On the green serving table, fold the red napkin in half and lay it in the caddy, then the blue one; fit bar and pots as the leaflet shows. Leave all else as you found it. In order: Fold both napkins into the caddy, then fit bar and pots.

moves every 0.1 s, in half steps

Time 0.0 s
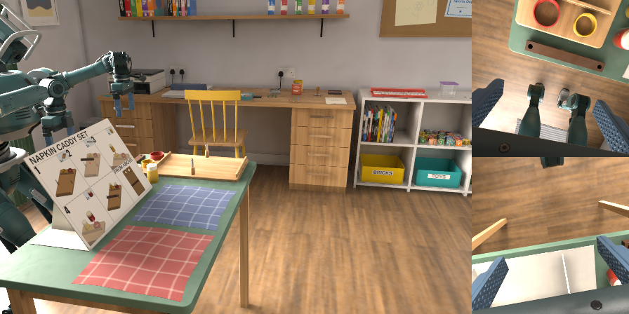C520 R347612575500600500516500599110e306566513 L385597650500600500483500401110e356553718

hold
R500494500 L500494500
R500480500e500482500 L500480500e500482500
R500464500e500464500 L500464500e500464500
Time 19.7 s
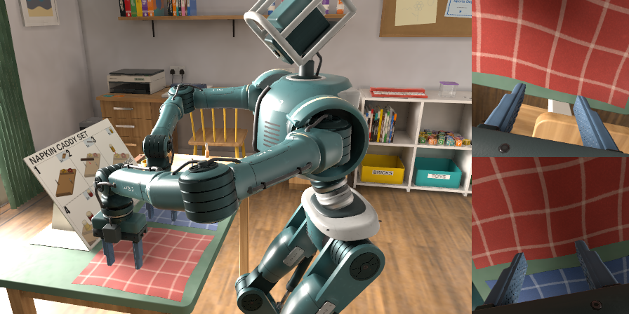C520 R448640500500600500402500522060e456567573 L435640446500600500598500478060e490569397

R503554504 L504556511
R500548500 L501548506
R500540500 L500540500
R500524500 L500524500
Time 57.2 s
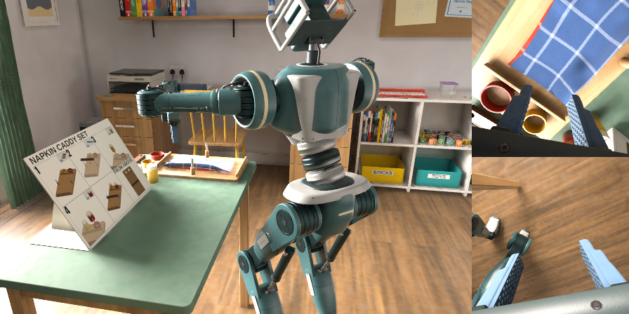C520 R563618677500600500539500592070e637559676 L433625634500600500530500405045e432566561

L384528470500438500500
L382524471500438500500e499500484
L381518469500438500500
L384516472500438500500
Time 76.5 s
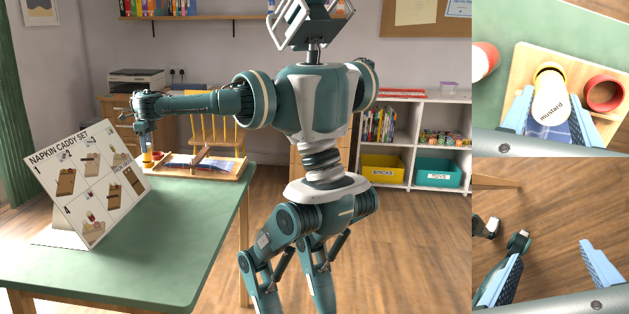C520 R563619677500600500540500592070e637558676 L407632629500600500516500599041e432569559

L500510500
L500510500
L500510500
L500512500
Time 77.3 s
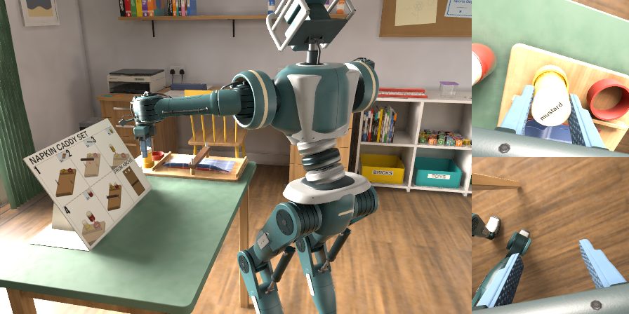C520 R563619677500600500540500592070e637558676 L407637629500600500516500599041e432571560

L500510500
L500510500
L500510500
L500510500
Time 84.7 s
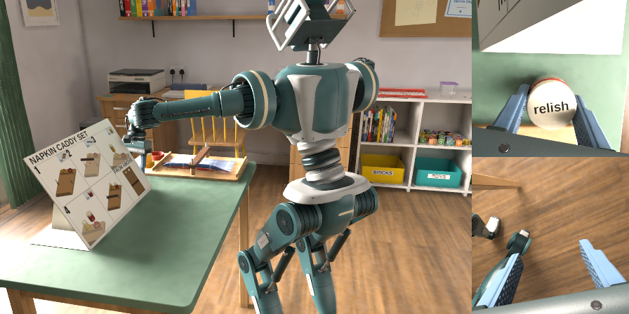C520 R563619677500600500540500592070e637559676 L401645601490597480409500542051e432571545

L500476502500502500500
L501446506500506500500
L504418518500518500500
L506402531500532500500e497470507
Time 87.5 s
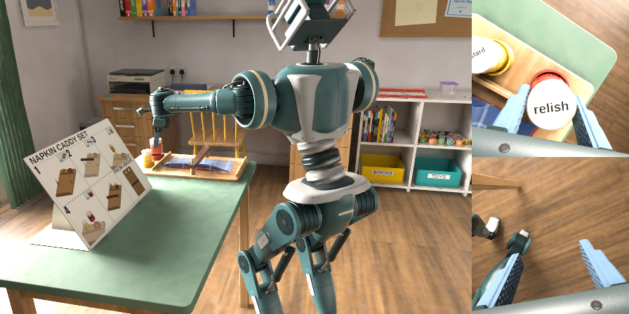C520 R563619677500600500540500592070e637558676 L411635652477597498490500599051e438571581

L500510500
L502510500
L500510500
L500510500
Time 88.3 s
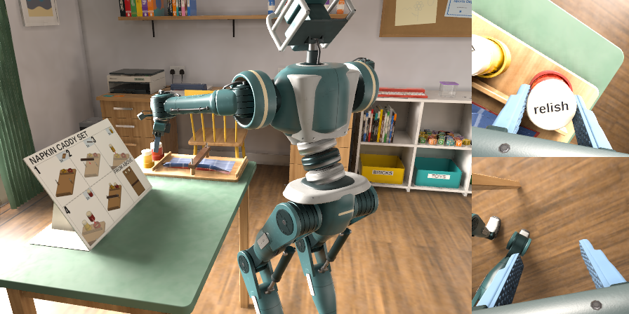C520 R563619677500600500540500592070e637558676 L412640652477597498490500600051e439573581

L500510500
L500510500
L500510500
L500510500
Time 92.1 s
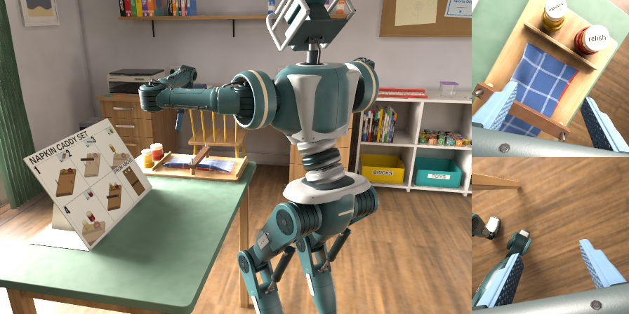C520 R563618677500600500539500592070e637558676 L440610637478597498490500600079e433563566

hold
hold
hold
hold
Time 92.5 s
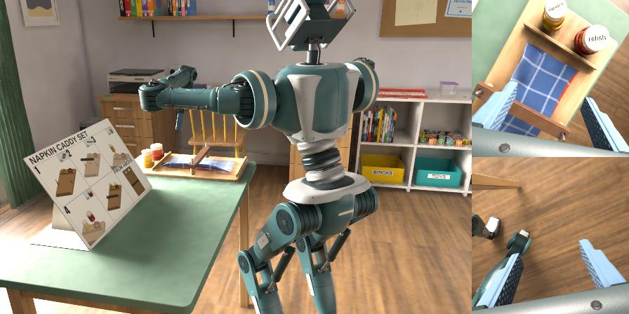C520 R563618677500600500539500592070e637558676 L440610637478597498490500600079e433563566

done
